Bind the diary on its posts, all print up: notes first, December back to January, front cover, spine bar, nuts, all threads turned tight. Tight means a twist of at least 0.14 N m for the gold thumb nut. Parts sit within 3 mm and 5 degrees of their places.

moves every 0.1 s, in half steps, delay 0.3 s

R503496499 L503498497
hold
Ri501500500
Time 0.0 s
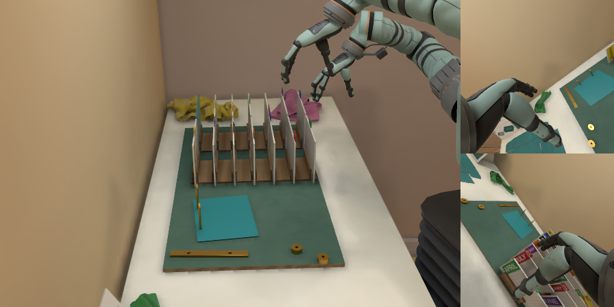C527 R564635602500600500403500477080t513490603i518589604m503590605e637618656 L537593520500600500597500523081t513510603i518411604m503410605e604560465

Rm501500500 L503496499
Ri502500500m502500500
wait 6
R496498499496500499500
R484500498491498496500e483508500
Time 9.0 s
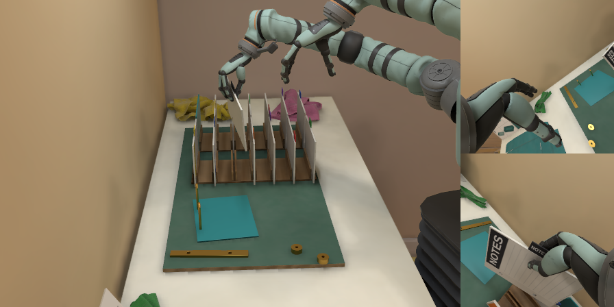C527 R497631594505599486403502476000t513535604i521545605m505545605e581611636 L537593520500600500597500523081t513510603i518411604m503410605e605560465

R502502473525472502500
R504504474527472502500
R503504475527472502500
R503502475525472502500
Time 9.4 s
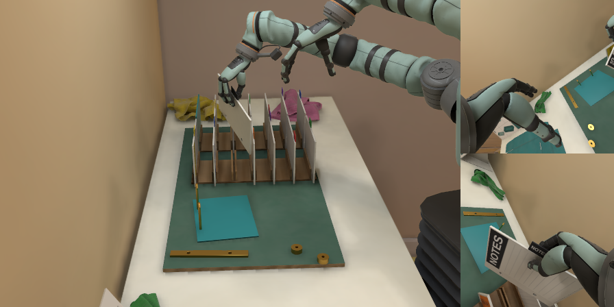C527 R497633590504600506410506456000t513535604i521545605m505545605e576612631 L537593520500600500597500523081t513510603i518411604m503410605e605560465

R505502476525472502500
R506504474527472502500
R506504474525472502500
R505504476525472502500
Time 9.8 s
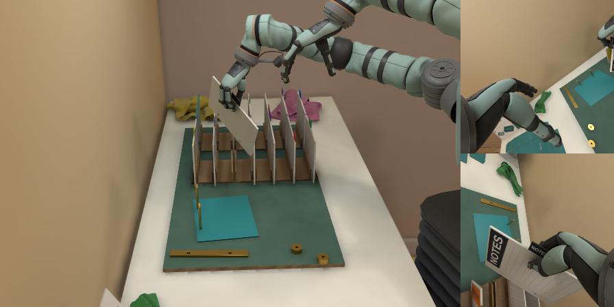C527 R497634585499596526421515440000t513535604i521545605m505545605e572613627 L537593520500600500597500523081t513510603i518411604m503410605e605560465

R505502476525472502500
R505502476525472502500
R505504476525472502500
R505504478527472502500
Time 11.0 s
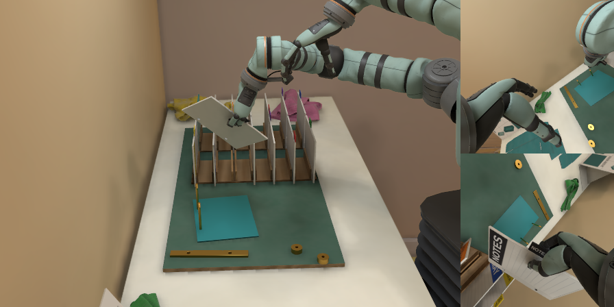C527 R498638572463567565467556424000t513535604i521545605m505545605e563615615 L537593520500600500597500523081t513510603i518411604m503410605e605560466

R507508483525472502500
R507508483525472502500
R507510483525472502500
R507518483525472502500
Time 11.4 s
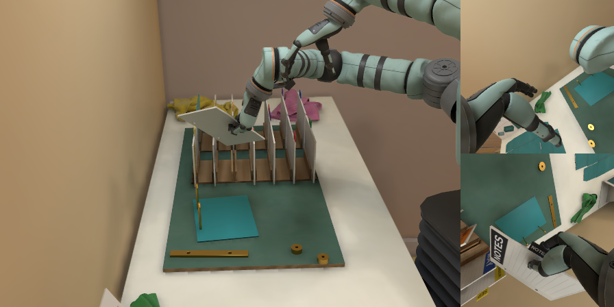C527 R498640569448552567481570431000t513535604i520545605m505545605e562617613 L537593520500600500597500523081t513510603i518411604m503410605e605560466

R506524485525472502500
R505530487527472502500
R505534487527472502500t505533478
R505540487525472502500
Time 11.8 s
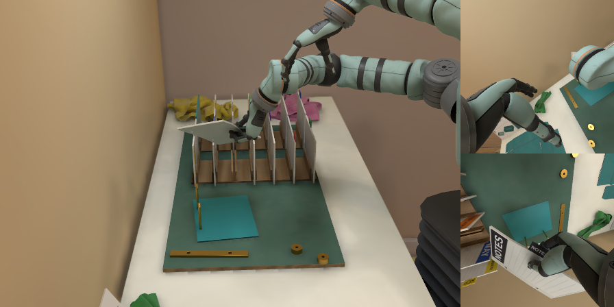C527 R498643565433539563494582443000t513535604i520545605m505545605e561619611 L537593520500600500597500523081t513510603i518411604m503410605e605560466

R505544487525472502500
R504548489525472502500
R506548490525470502500
R506548491525470503500
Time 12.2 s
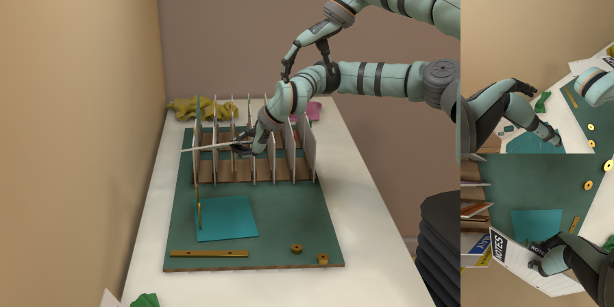C527 R498651562420526554504592461000t513535603i520545605m505545605e561624611 L537593520500600500597500523081t513510603i518411604m503410605e605560466

R506548491525472503500
R506546491525474502500
R505542493523476501500
R504530495516482502500
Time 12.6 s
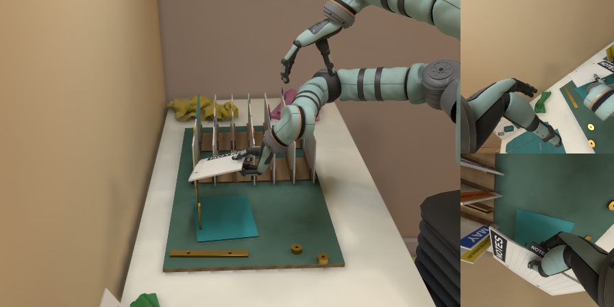C527 R498662560409515538508598481000t513535603i520545605m505545605e562631611 L537593520500600500597500523081t513510603i518411604m503410605e605560466

R503518497510488502500
R503506499
hold
Rt505533479m499482488
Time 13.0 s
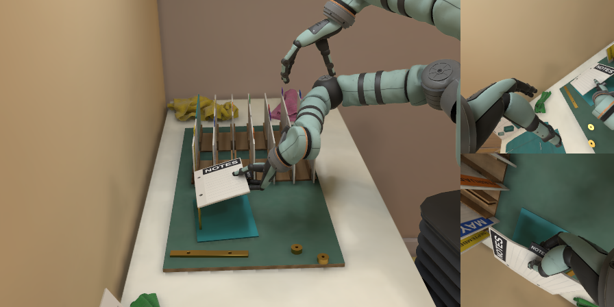C527 R498672558403509524509600499000t513535603i520545605m505545605e563636612 L537593520500600500597500523081t513510603i518411604m503410605e605560466

hold
R503498497
R501502496500500504500
R501508496500500511500
R503514497498502516500
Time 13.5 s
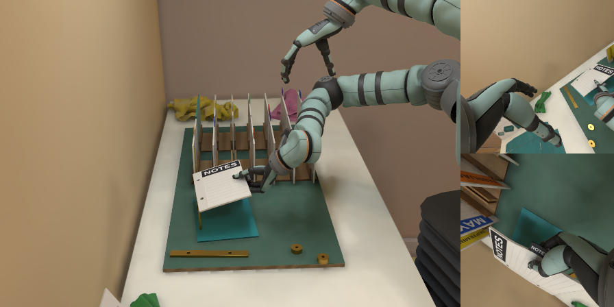C527 R498673558403508522509600501000t513535603i520545605m505545605e563636612 L537593520500600500597500523081t513510603i518411604m503410605e605560466

R503520497498504521500
R501518496500502517500
R501512496500500511500
R500508496
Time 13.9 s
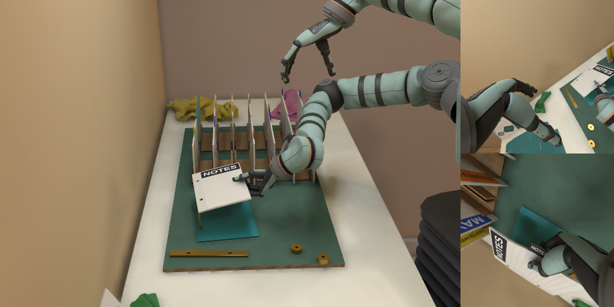C527 R498675558403502522502600500000t513535603i520545605m505545605e564639612 L537593520500600500597500523081t513510603i518411604m503410605e605560466

R499508497
R500512500499500497500
R503516499500500494500
R503516499502500490500
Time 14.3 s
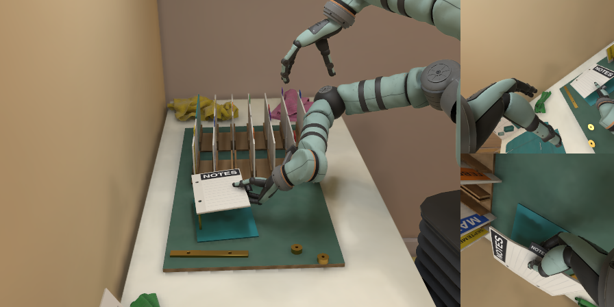C527 R498679557403493523493600500000t513535603i520545605m505545605e564643611 L537593520500600500597500523081t513510603i518411604m503410605e605560466

R503514499502500490500
R503506499500500494500
hold
hold
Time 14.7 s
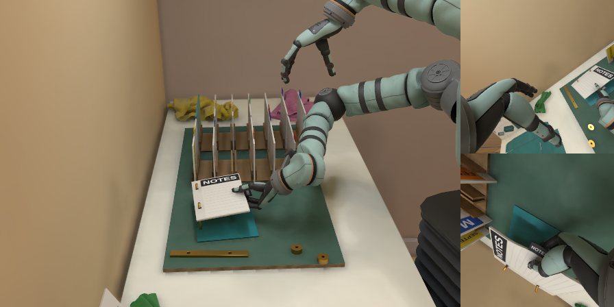C527 R497683557403497524497600500000t513535603i520545605m505545605e564644610 L537593520500600500597500523081t513510603i518411604m503410605e605560466

R503500499501500498500t503526487i496483492m499486492
R501504498501500496500t501509497i499494498m500495498
R501506498500500494500t500499500i500501500m500501500
R503506499501500492500i500502500
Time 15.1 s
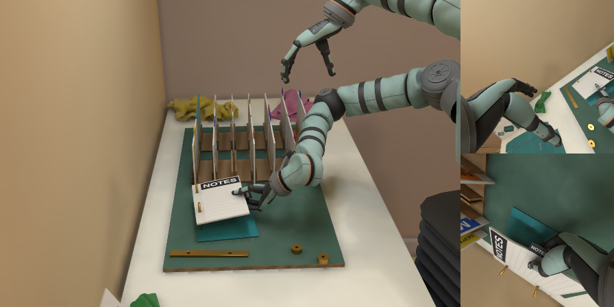C527 R497684557403500524500600500000t513535603i520545605m505545605e564644610 L537593520500600500597500523081t513510603i518411604m503410605e605560466

R503506499501500492500t500499499i500502499m500502499
R503506499500500494500i500502500m500502500
R509504499500500494500t500495500i499506500m499506500
R521500502t500489500i499511500m499512500
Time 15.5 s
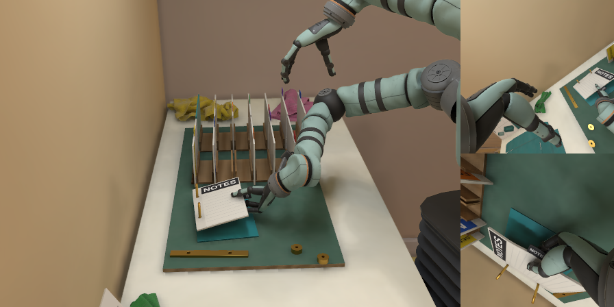C527 R497686557403505524505600501002t513532604i520546605m505546605e564644609 L537593520500600500597500523081t513510603i518411604m503410605e605560466

R542492504501500498500t500490501i500510500m500511500
R561486505m501506500
R570480509497504501500
R567476510495508502500e511494522
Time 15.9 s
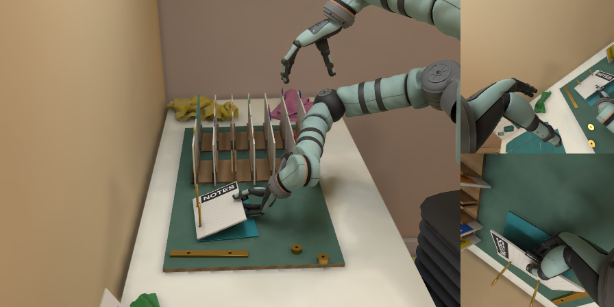C527 R499688557403509523509600501013t513527604i520552605m505553605e564644609 L536593520500600500597500523081t513510603i518411604m503410605e605560466

R545470512487516506500t500499500
R519462512479524509500
R508460512477528510500
R504458512475528509500
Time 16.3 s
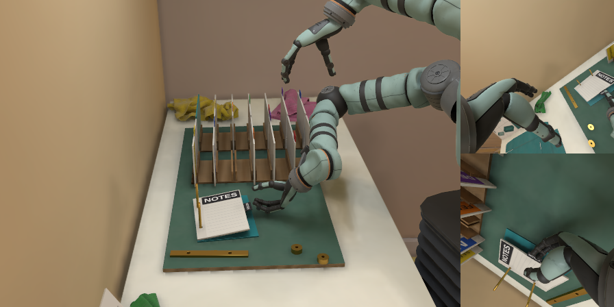C527 R513685560404509525509600499026t513521604i520559605m505559605e567643615 L537593520500600500597500523081t513510603i518411604m503410605e605560466

R504458512474528511500
R503460514476528512500
R504460512477528510500
R504458512477526510500
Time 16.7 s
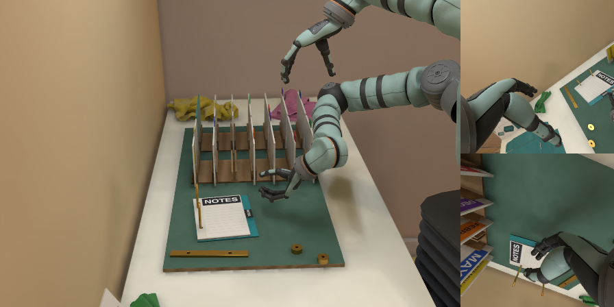C527 R515677563410509542501598480026t513520604i520559605m506559605e568642617 L536593520500600500597500523081t513510603i518411604m503410605e604560466

R503458514477526510500
R503460514477528510500
R505462515476528512500
R504464517474528511500
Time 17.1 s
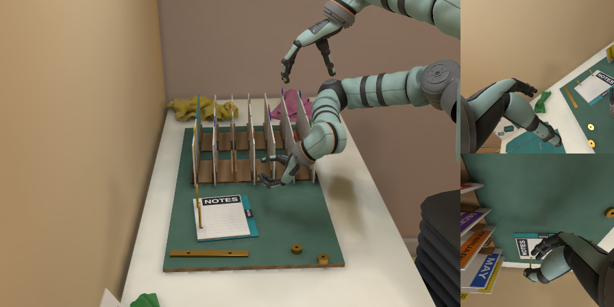C527 R516669567419512558488592463026t513520604i520559605m506559605e568640618 L537593520500600500597500523081t513510603i518411604m503410605e605560466

R504468521475526509500
R504470523477526510500
R505474526477528510500
R506478528477528510500
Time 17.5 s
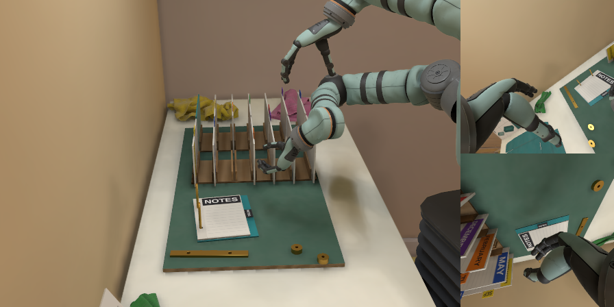C527 R516662571432519571472582451026t513520604i520559605m506559605e568637620 L537593520500600500597500523081t513510603i518411604m503410605e604560466

R505482530477528510500
R506484533475526509500
R507486535475526509500
R507488535477528510500
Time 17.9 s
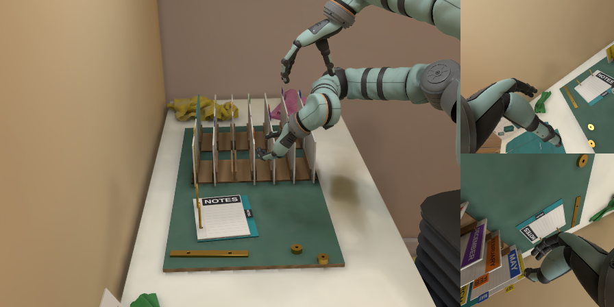C527 R518657578448530580453568444026t513520604i520559605m506559605e571632625 L537593520500600500597500523081t513510603i518411604m503410605e604560466

R507488537477528510500
R508490538477526510500
R508490538477526510500
R506490539475528509500
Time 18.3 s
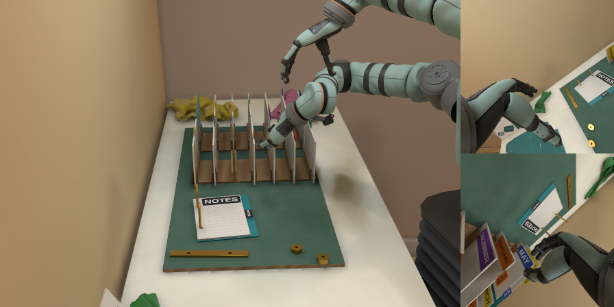C527 R519655585460541582439555443026t513520604i520559605m506559605e575630630 L537593520500600500597500523081t513510603i518411604m503410605e605560466

R506490539475528509500
R508490540477526510500
R508490540477526510500
R508490538477528510500
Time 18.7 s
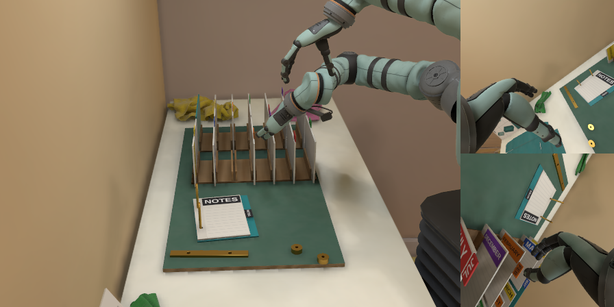C527 R520654594474554580424540448026t513520604i520559605m506559605e581625636 L537593520500600500597500523081t513510603i518411604m503410605e604560465

R508492540477528510500
R508492540475528509500
R508494540474526511500
R508496540476526512500
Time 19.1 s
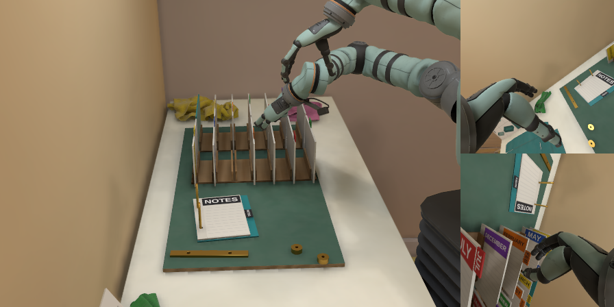C527 R521653603485567573412525459026t513520604i520559605m506559605e589620642 L537593520500600500597500523081t513510603i518411604m503410605e604560465

R508500538477528510500
R509504536475528509500
R508508533477524508500
R507510531480522507500
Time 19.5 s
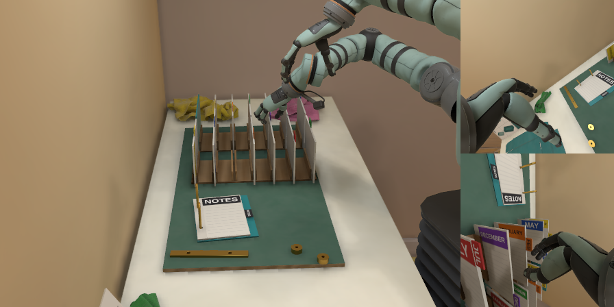C527 R523653613494581559403510477026t513520604i520559605m506559605e600608646 L537593520500600500597500523081t513510603i518411604m503410605e604560465

R506508522484518507500
R506504513490512504500
R504500506
hold
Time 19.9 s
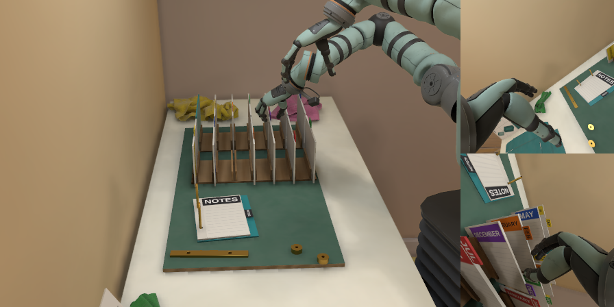C527 R524656619499589546400502493026t513520604i520559605m506559605e605600646 L537593520500600500597500523081t513510603i518411604m503410605e604560465

hold
R503496499
R503498499t500503500i500497500m500497500
R503506499t500505500i500495500m500495500
R504518500
R504530501t500504500i500495500m500495500
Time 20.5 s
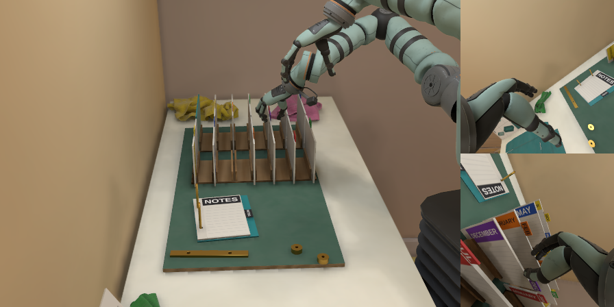C527 R524657621499591542400500498026t513520604i520559605m506559605e606597646 L537593520500600500597500523081t513510603i518411604m503410605e604560465

R504538501t500504500i500495500m500495500
R504544501t500504500i500495500m500495500
R504542501t500504500i500495500m500495500
R502532501t500504500i500495500m500495500
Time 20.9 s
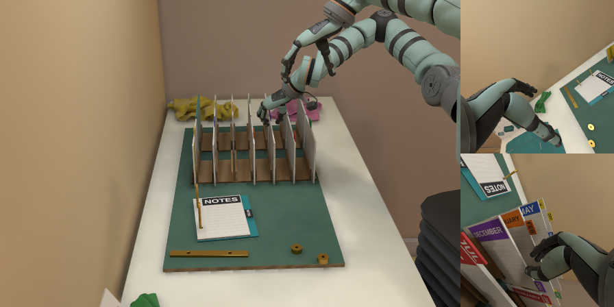C527 R524661621499591542400500498016t513525604i520554605m506554605e605600646 L537593520500600500597500523081t513510603i518411604m503410605e604560465

R502520501t500504500i500495500m500495500
R503508499t500504500i500494500m500495500
Rt500504500m500495500
Rt501514495i498493497m499494497
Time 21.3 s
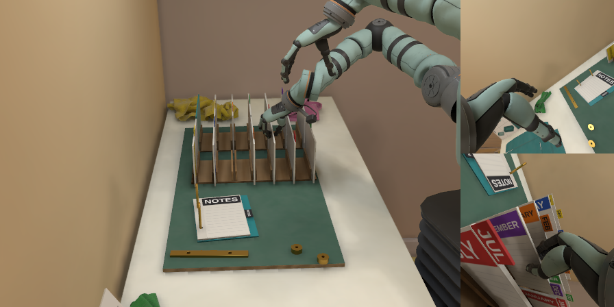C527 R524671622500591542400500498005t513529604i520548606m506548605e604607648 L537593520500600500597500523081t513510603i518411604m503410605e604560465

R504498500t504528485i496487493m498488492
Rt506538475i495482489m498483487
R503494497t506536476m497483488
R502482490t506536477i495480489m496482488
